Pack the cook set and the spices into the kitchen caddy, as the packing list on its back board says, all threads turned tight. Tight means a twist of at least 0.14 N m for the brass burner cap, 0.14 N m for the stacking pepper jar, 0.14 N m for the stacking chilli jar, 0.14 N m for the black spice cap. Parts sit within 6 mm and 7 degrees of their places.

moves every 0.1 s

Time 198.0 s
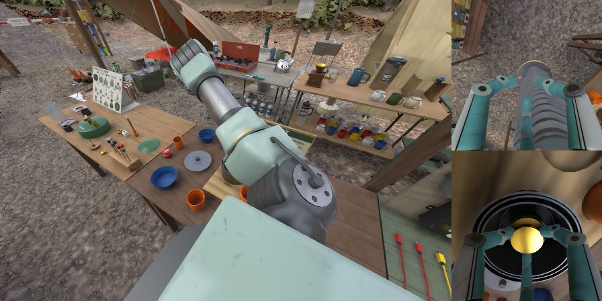C545 R515651372500600500445500417048t500469645i529515645m472516646e481532357 L388574204500600500452500588040t500528647i524486647m476486647e396535137 E441545

R501502499500516500500t500526488e490510497
R501502499500535500500t500525489
R500502499500552500500
R500502499500565500500
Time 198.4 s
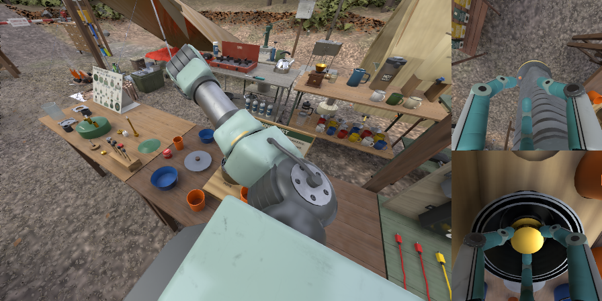C545 R515651372500600500421500439048t500469645i529516645m472516646e479535357 L388575204500600500452500588040t500528647i524486647m476486647e396535137 E441545

R500502499500570500500e493508497
R501503500500571500500
R501505500500571501500e497508500
R500506500500571501500e497509500
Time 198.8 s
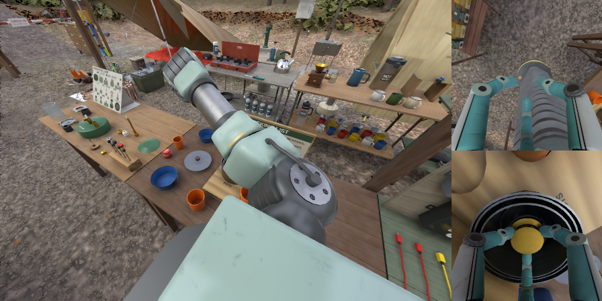C545 R515651372500600500403500526048t500469645i529516645m472516646e477536356 L388574204500600500452500588040t500528647i524486647m476486647e396535137 E441545

R500508500500572501500e498509501
R500510500499572500500e498510501
R501511500499572500500e497512501
R501511500499571501500e497512501
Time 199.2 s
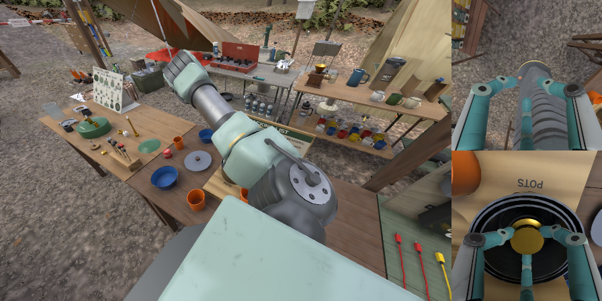C545 R515652373500600501445499584047t500469645i528515645m472516645e476537357 L388575204500600500452500588040t500528647i524486647m476486647e396535138 E441545

R501510501499571501500e498511501
R501510501499571501500e498510501
R501509501499572500500e497508500
R501509500499572500500e497508500
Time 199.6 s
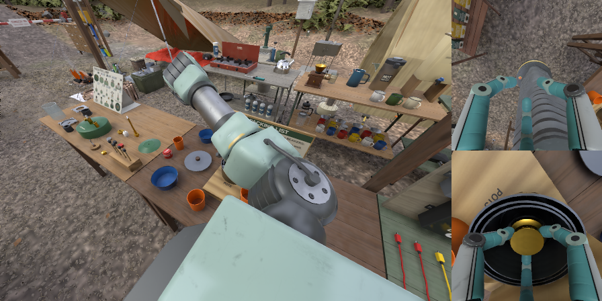C545 R515652373500600500535500594047t500469645i529515645m472516645e476538357 L388575204500600500452500588040t500528647i524486647m476486647e396535138 E441545

R501508500499568500500e498508500
R501508500500548501500e499508501
R501508501500526500500
hold
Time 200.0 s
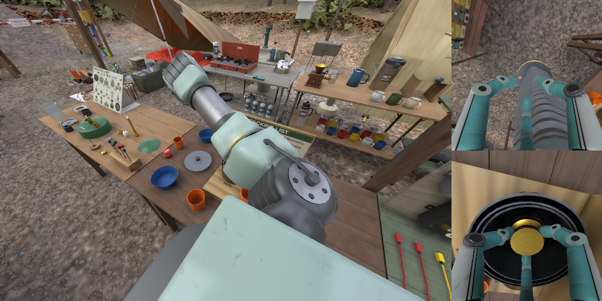C545 R515653373500600501577500564047t500469645i529515645m472516645e476538357 L388575204500600500452500588040t500528647i524486647m476486647e396535138 E441545

R502508500499503500500
hold
hold
hold
R502503500t500513496i482490494m518490493
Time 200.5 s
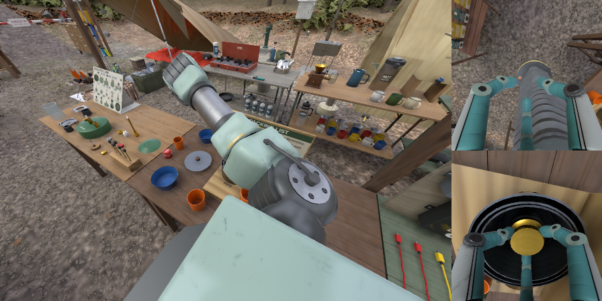C545 R515653373500600500578500563047t500469645i529515645m472516645e476538357 L388575204500600500452500588040t500528647i524486647m476486647e396535138 E441545

R502499500t500501500i499500500m501500500
R502499500t500499500i501501500m499500500
R501499500t500498500i502501500m498501500
R502497500t500498500i502501500m498501500
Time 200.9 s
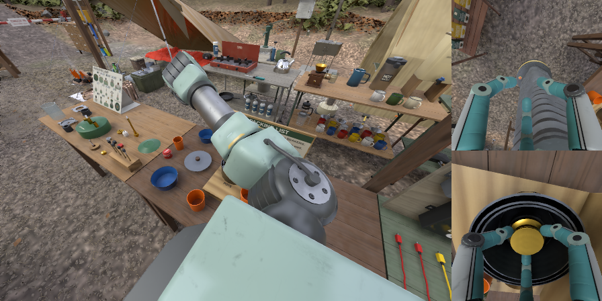C545 R515652372500600500578500563052t500466645i531516645m470517646e476538356 L388575204500600500452500588040t500528647i524486647m476486647e396535137 E441545

R502494500500499500500i501501500m499501500
R502494500501493500500
R501496500500484500500t500499499
R501498500500467500500e501498500
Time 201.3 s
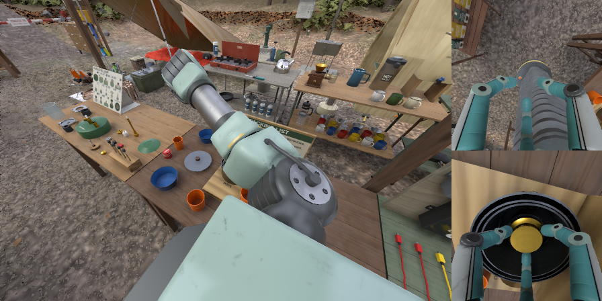C545 R515651372500600500575500566055t500465645i532517645m469517646e476537355 L388575204500600500452500588040t500528647i524486647m476486647e396535137 E441545

R501499500500451500500
R501500499500440500500t500501500e505497502
R501499499500436500500t500501502i498500501m502499501
R501499499500435501500t500508502i491496501m508496501
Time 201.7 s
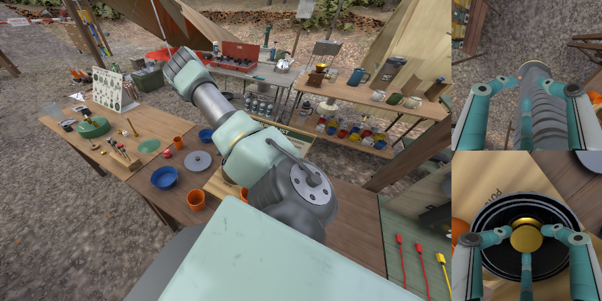C545 R515651372500600500518500598055t500464645i532517646m469517646e477535356 L388574204500600500452500588040t500528647i524486647m476486647e396535137 E441545

R501499499500438500500t500504502i497499501m502499501e503498501
R501499499500456500500t500506498i490495497m510495496
R501500499500476500500t500517493i477486489m525486488
R501501500t500527487i465480479m536480478
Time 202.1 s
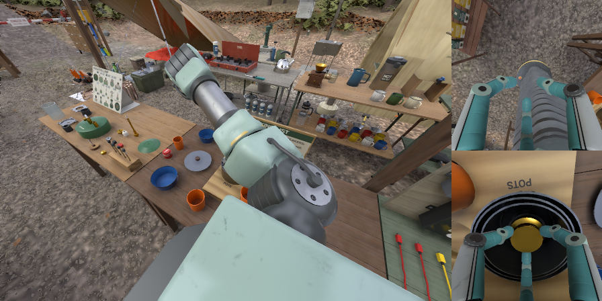C545 R515650372500600500463500593049t500467646i529516646m472516646e478534356 L388574204500600500452500588040t500528647i524486647m476486647e396535137 E441545

R501502500500499500500
R501508500500507500500m534481480
R501514499500516500500e488522498
R500514499500533500500e485525496
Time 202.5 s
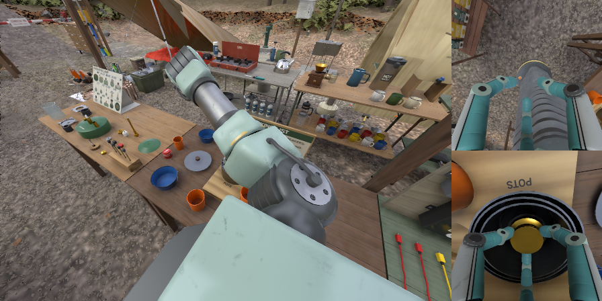C545 R515652373500600500467500595047t500469645i529515645m472516645e478536357 L388574204500600500452500588040t500528647i524486647m476486647e396535137 E441545

R500513500500550500500e487522496
R500511501500561501500e492516498
R501510501499565501500e496511500
R501510500499567501500e497511500
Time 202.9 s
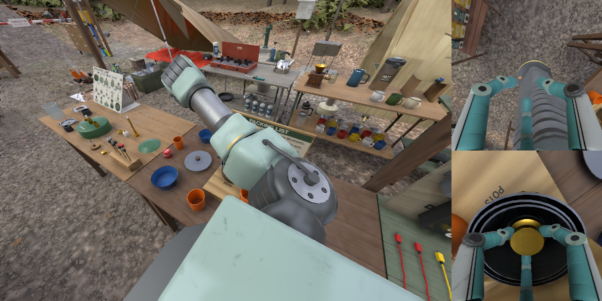C545 R515653373500600501529499596047t500469645i529514645m472515645e475540356 L388575204500600500452500588040t500528647i524486647m476486647e396535138 E441545

R501510500499564501500e497509500
R501509500499546500500e498509500
Re499508501
hold
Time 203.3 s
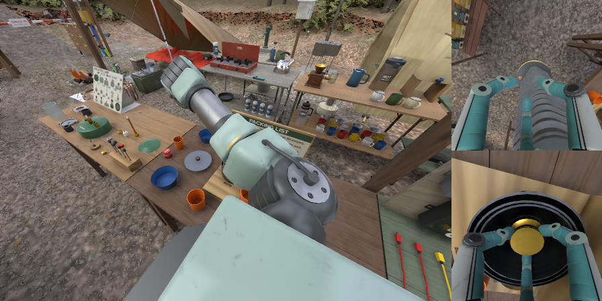C545 R515652373500600501576500565047t500469645i530513645m473516645e474540356 L388575204500600500452500588040t500528647i524486647m476486647e396535138 E441545

hold
hold
hold
R501504500t500513496i481491493m518490493
R501499500t500499500i499500500m501500500
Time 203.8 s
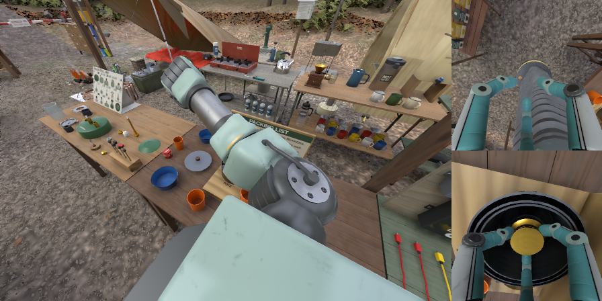C545 R515653373500600500577500564048t500468645i530514645m473516645e474540356 L388575204500600500452500588040t500528647i524486647m476486647e396535138 E441545

Rt500499500i501500500m499501500
R501498500500501500500t500498500i501501500m498501500
R500496500t500498500i501501500
R500493500500500500500t500499500
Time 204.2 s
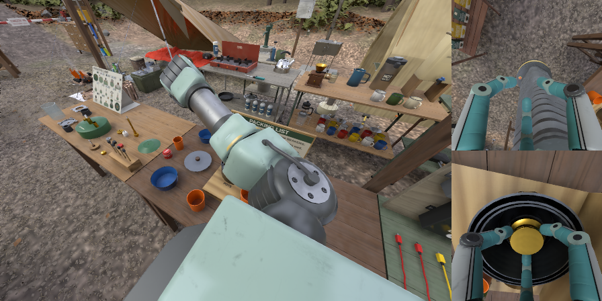C545 R515652372500600500578500563054t500465645i532515645m470517645e474539354 L388575204500600500452500588040t500528647i524486647m476486647e396535137 E441545

R500494499500494501500
R501496499500484501500t500501500
R501498499500467500500e502497500
R501499500500451500500
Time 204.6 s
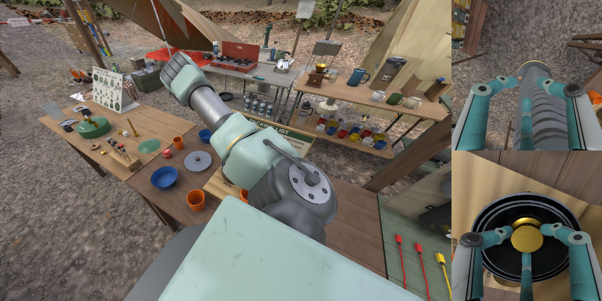C545 R515651372500600500560500580054t500465645i533515645m470517645e474538355 L388574204500600500452500588040t500528647i524486647m476486647e396535137 E441545

R501499500501440500500
R501499499501436500500t500501501i497502501m501499501e502497501
R501499499501435500500t500505501i493500501m498501501
R501499499500438500500t500508498i486495497m512493497e504497502
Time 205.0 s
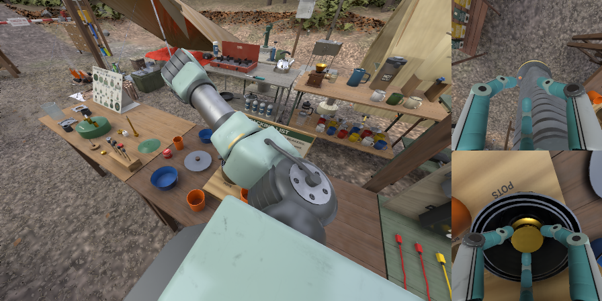C545 R515651372500600500490499600052t500467646i529517646m469517646e476536355 L388574204500600500452500588040t500528647i524486647m476486647e396535137 E441545

R501500500500455500500t500519493i475485488m527485488
Rt500526488i467479480m537480479
Rm535481480
R500502499500499500500i468482482
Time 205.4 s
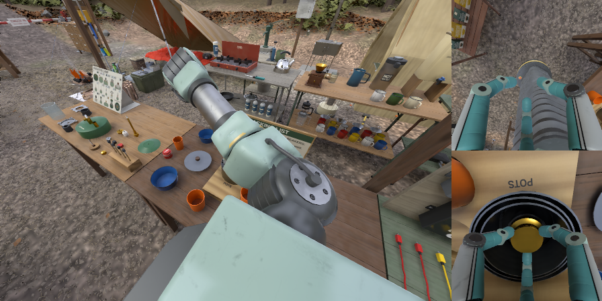C545 R515651372500600500461500592048t500468645i529514645m472517645e476536355 L388574204500600500452500588040t500528647i524486647m476486647e396535137 E441545

R501507499500506500500m533480481
R501512499500516500500i467483482m532479481
R500513499500534500500e499513502
R500512499499550500500
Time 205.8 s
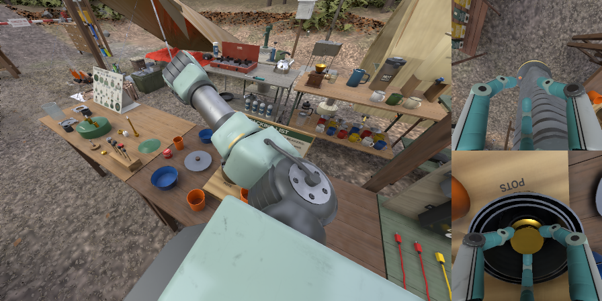C545 R515652373500600501484499599048t500469645i528515645m472518645e476537357 L388575204500600500452500588040t500528647i524486647m476486647e396535138 E441545

R501511500499561501500
R501510500499565501500e498509501
R502509500499566501500e498508501
R501508499499563500500e499507501
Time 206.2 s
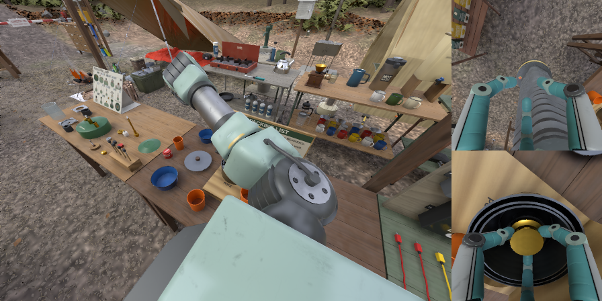C545 R515653373500600501555500584047t500469645i529513644m473519645e476538356 L388575204500600500452500588040t500528647i524486647m476486647e396535138 E441545

R501508499499546500500
hold
Rm530477482
hold
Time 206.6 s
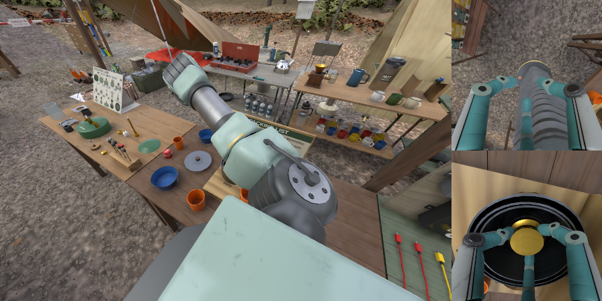C545 R515653373500600501577500564047t500469645i530511644m475521644e476538356 L388575204500600500452500588040t500528647i524486647m476486647e396535138 E441545

hold
R502503499
R502499499
R502499499
Rt500519493i473489489m523483489
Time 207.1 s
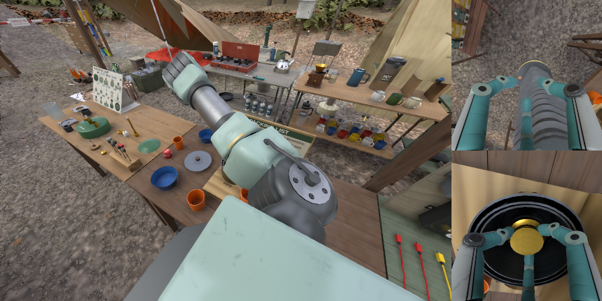C545 R515652372500600500577500564047t500468645i530511644m475520644e476538356 L388575204500600500452500588040t500528647i524486647m476486647e396535137 E441545

R502499499t500507498i490496497m509494497
Rt500499500i501500500m500501500
Rt500499500i502501500m499501500
Rt500498500m498502500
Ri500501500m499501500
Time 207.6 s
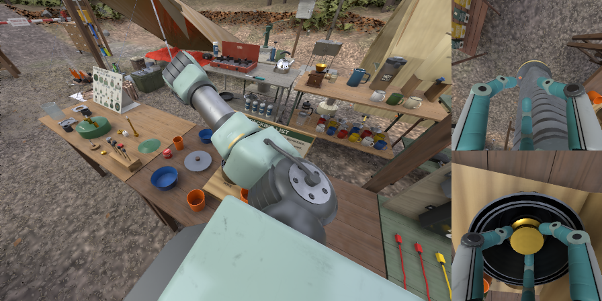C545 R515652372500600500578500563053t500466645i533512645m473521645e476538356 L388575204500600500452500588040t500528647i524486647m476486647e396535137 E441545

hold
hold
R501497499
R500490499501500500500
R499481500501499500500
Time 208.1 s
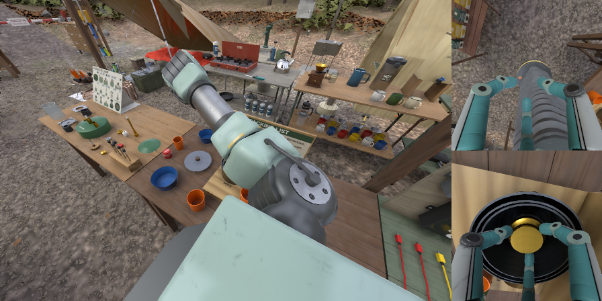C545 R515651372500600500578500563054t500465645i533513645m473522645e476537355 L388575204500600500452500588040t500528647i524486647m476486647e396535137 E441545

R499471499
R500463499t500502501i496504502m498495502e500467489
R499463500500498500500i495503502m499495502e501467488
R496468502500497500500t500503501m500495501
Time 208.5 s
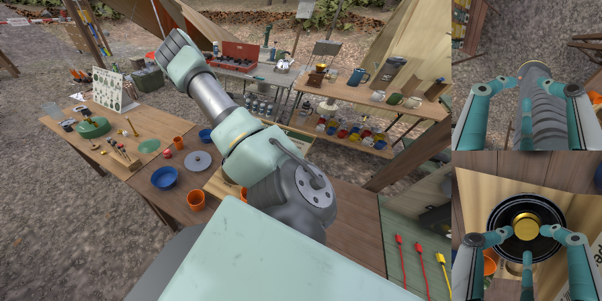C545 R514639372500600501576500565051t500466646i529516647m471518646e476527352 L388575204500600500452500588040t500528647i524486647m476486647e396535137 E441545

R486476506500493500500t500504500i495499500m503497500
R474483512500488500500t500505500i495498500m504497500e477495480
R461489518500481500500e462512474
R452495522500476500500t500506498i491495497m508495498e457523472
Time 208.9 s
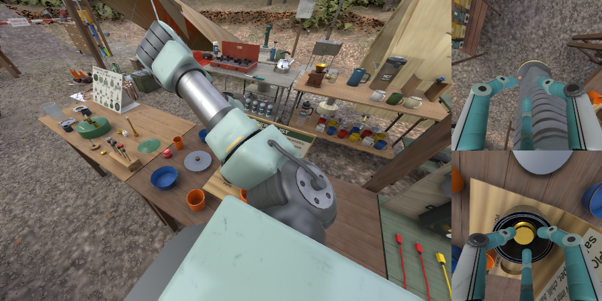C545 R504634377500600501565499576041t500472646i524514647m475515646e469523346 L388574204500600500452500588040t500528647i524486647m476486647e396535137 E441545

R446499523500470500500t500501500i499499500m501499500e458530472
R443503524500466500500
R443507525500464500500e474528482
R443510525500464501500e480529487
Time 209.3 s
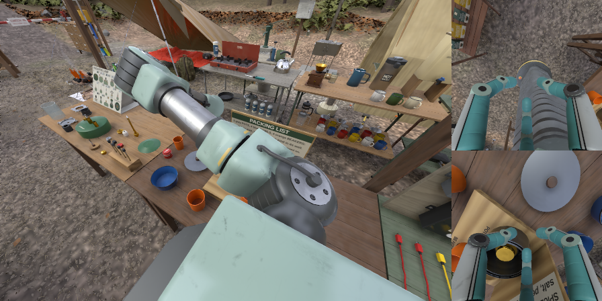C545 R488634384500600501536499593038t500472646i523513647m476514646e458532338 L388574204500600500452500588040t500528647i524486647m476486647e397535137 E441545

R445515524500465501500e486531494
R447518523500468500500e491530498
R453521520500473500500
R461522517500479500500e496533501
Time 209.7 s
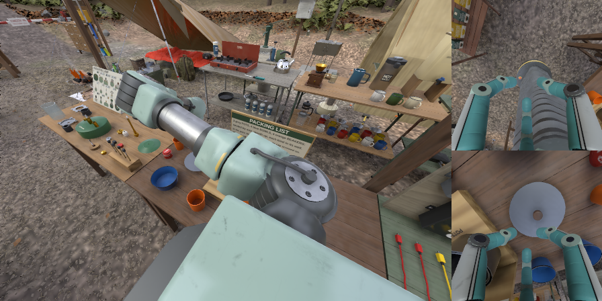C545 R469641392500600500498500600039t500472646i523514647m476514646e454542336 L388574204500600500452500588040t500528647i524486647m476486647e396535137 E441545

R473521512500485501500e496535500
R483518508500490501500e498528500
R492511504
R497505502
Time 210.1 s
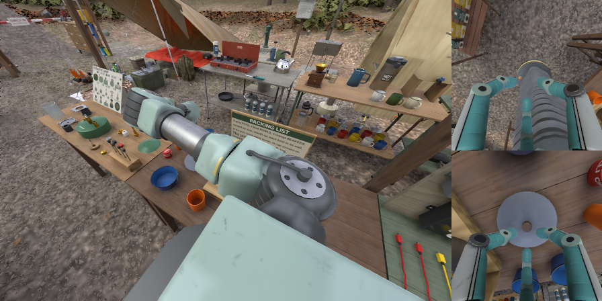C545 R461647396500600499483500599039t500472646i523514647m476514646e453551336 L388574204500600500452500588040t500528647i524486647m476486647e397535137 E441545

hold
hold
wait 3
R502499501
hold
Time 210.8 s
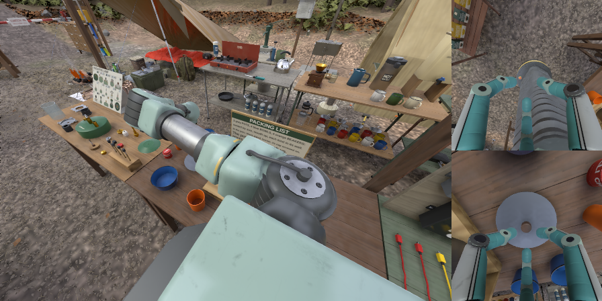C545 R461648396500600500483500599039t500472646i523514647m476514646e453552337 L388574204500600500452500588040t500528647i524486647m476486647e397535137 E441545

hold
hold
hold
R503505500501500500500
R504512500
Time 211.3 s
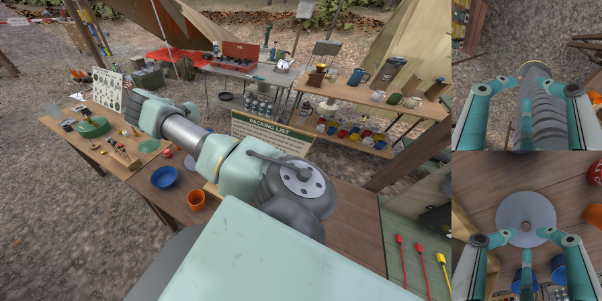C545 R461648396500600500483500599039t500472646i523514647m476514646e453552337 L388574204500600500452500588040t500528647i524486647m476486647e397535137 E441545

R504522500
R502527500
R501527500
R501522500
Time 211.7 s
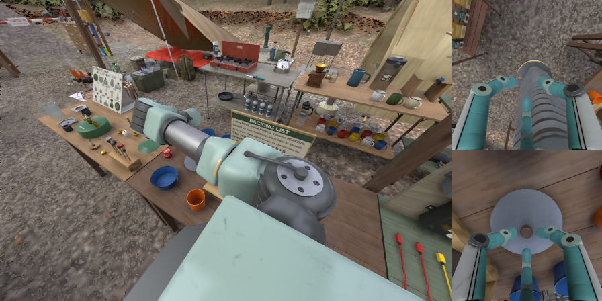C545 R462655396500600500483500599039t500472646i523514647m476514646e454559338 L388574204500600500452500588040t500528647i524486647m476486647e397535137 E441545

R501516500
R502512500
hold
R501503499
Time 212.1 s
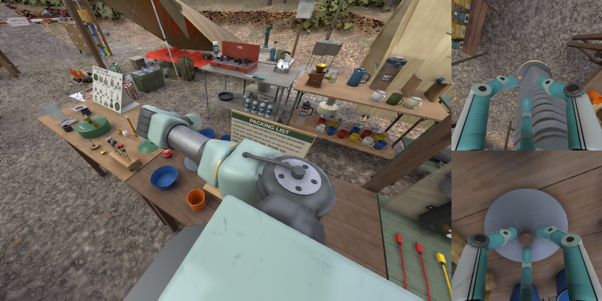C545 R462662397500600500483500599039t500472646i523514647m476514646e455563338 L388574204500600500452500588040t500528647i524486647m476486647e397535137 E441545

hold
Rt500503500i496498500m503498500
Rt500511500i489494500m510494500
Rt500511500i489494500
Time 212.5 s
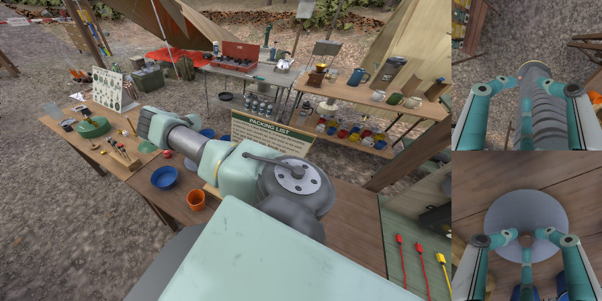C545 R462662396500600501483499599031t500476646i520512647m479512647e455563338 L388574204500600500452500588040t500528647i524486647m476486647e397535137 E441545

Rt500511500i495497499m510495500
Rt500499500i500499499m504498500
Rt500504498i493495496m504497497
Rt500507496i487492494m508494495
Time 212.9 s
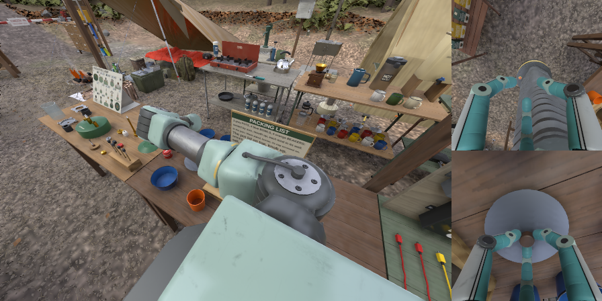C545 R462662396500600501483499599022t500480647i517510647m485509647e455563338 L388574204500600500452500588040t500528647i524486647m476486647e397535137 E441545

Rt500509496m508495495
hold
hold
R502492500m509496496
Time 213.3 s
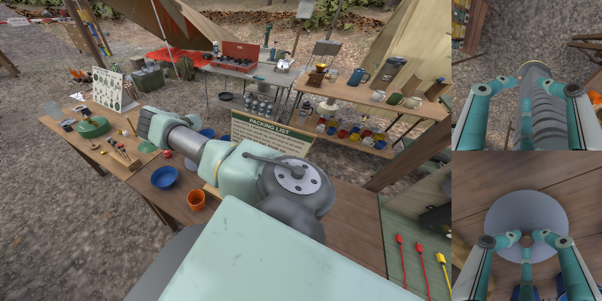C545 R462662396500600501483499599020t500481647i515510647m484508646e455563338 L388574204500600500452500588040t500528647i524486647m476486647e397535137 E441545

R502484500
R504472499
R507461497500499500500
R515451493500498500500t500509496i488491494m511495495
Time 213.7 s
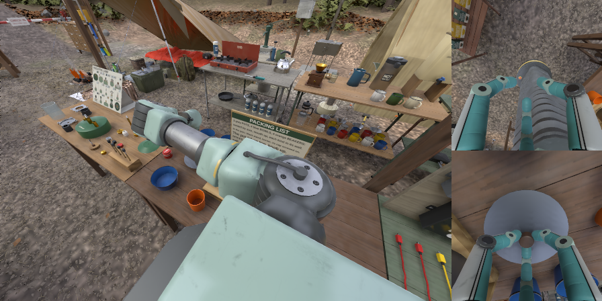C545 R462656396500600501483499599020t500481647i515510647m484509646e454557337 L388574204500600500452500588040t500528647i524486647m476486647e397535136 E441545

R524446489500497500500t500510495i487491493m512494494
R535447484499496500500t500511495i485490492m513493493
R543451481499496500500e507451499
R549458478499495500500e511453501
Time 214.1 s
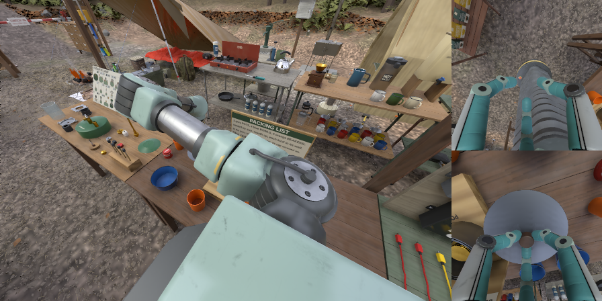C545 R471639393499600501479499598020t500482646i515509647m484508646e454541335 L388574204500600500452500588040t500528647i524486647m476486647e397535137 E441545

R553465476499495500500m513494493e514458503
R557473475499495499500e517462505
R559479473499495499500
R561487473500496500500
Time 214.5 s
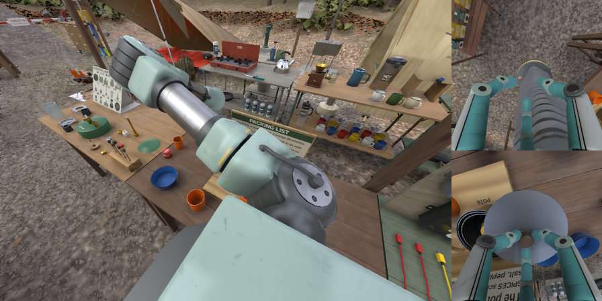C545 R491627383500600500473500596020t500481646i515509647m485508646e459526337 L388574204500600500452500588040t500528647i524486647m476486647e396535137 E441545

R561495473500496500500
R555506475500497500500e528491523
R547514478499497499500e526500524
R533519484
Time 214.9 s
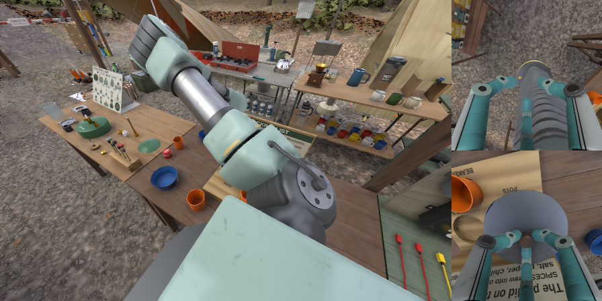C545 R508627376499600501470499595020t500481646i515509647m485508646e469521344 L388574204500600500452500588040t500528647i524486647m476486647e396535137 E441545

R522519490
R511513495500499500500
hold
hold
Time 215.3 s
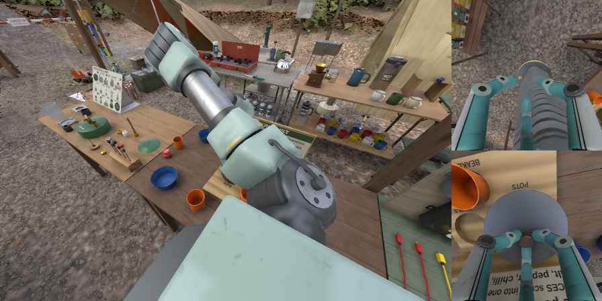C545 R515633372500600500468500595020t500481646i515509647m485508646e473524348 L388574204500600500452500588040t500528647i524486647m476486647e396535137 E441545

hold
Rt500511495i486489492
hold
R501499499
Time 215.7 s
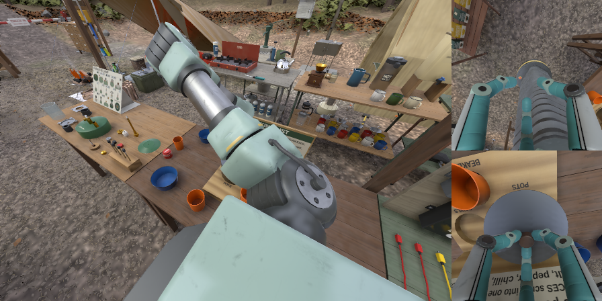C545 R515633372500600500468500595020t500481646i515509647m485508646e473524349 L388575204500600500452500588040t500528647i524486647m476486647e396535137 E441545

R501499498
R502504497
R501514497
R501519498
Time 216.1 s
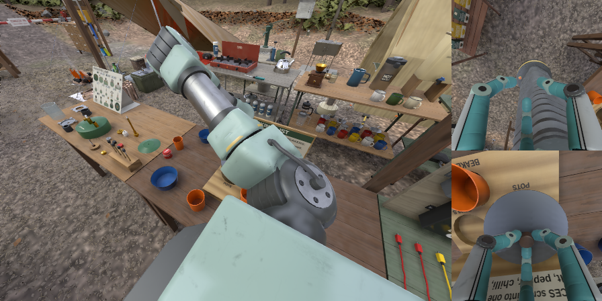C545 R515636372500600500468500595020t500481646i516509647m485508646e473526349 L388575204500600500452500588040t500528647i524486647m476486647e396535137 E441545

R501518499
R501512500
R501507500
R501505499
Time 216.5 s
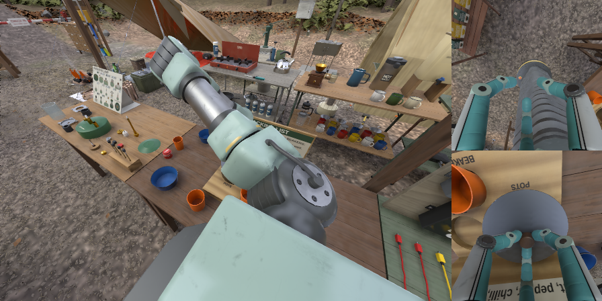C545 R515639372500600500468500595019t500482646i515509647m485509646e472530351 L388575204500600500452500588040t500528647i524486647m476486647e396535137 E441545

hold
hold
R501505500
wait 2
R501490500e500490496
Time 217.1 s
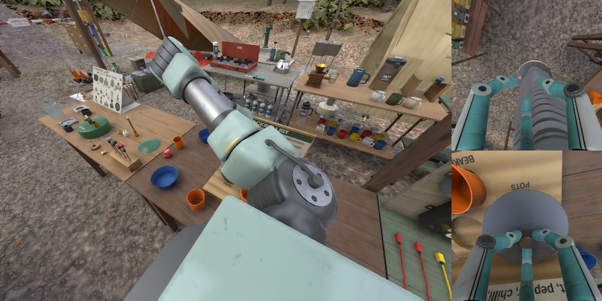C545 R515639372500600500468500595019t500482646i515509647m485509646e472530351 L388575204500600500452500588040t500528647i524486647m476486647e396535137 E441545

R501477500e499479491
R502476500e499479491
R502483499e499487494
Re498496497
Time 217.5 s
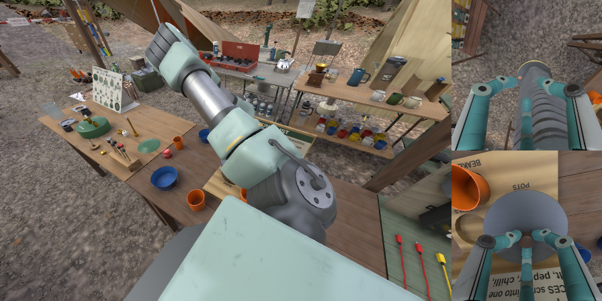C545 R515633372499600500468500595020t500482646i516509647m485509646e473524349 L388574204500600500452500588040t500528647i524486647m476486647e396535137 E441545

R501497499
hold
hold
R501510500
R501519500500500499500
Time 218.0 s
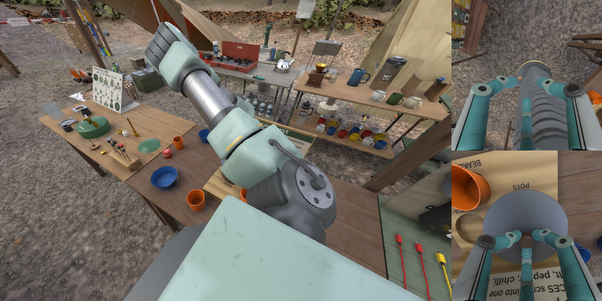C545 R515634372500600500468500595020t500482646i516509647m485509646e473524349 L388574204500600500452500588040t500528647i524486647m476486647e396535137 E441545

R501521500
R500515500e499514504
R501509500
R501505500
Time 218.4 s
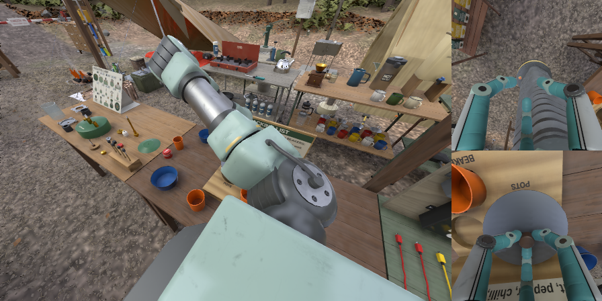C545 R515639372501600500468500595020t500482646i516509647m485509645e472529350 L388574204500600500452500588040t500528647i524486647m476486647e396535137 E441545

R501505500i485491492
R501505500
hold
hold
